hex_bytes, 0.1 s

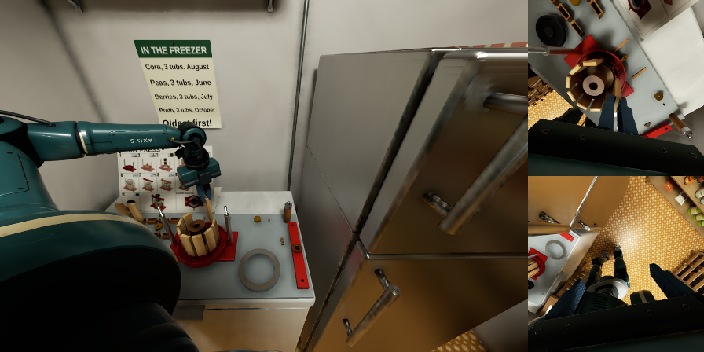R 288 71 22, -1 100 0, 77 0 -64, 110. L -190 373 439, -1 100 0, 77 0 63, 8. Base. Head 34 34. Camera 587, 0 55 83, 100 0 0

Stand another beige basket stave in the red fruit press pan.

8008008008008008000007C38158AE8067EF827FFF800800800800800
